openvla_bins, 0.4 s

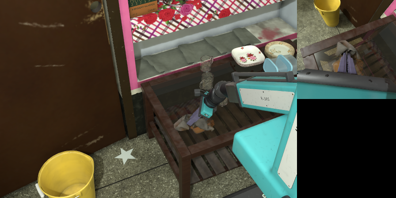R 200 110 1682, -44 56 70, 21 -69 69, 3. Camera 1707, -7 -72 -69

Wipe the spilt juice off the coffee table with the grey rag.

157 147 106 128 128 128 0
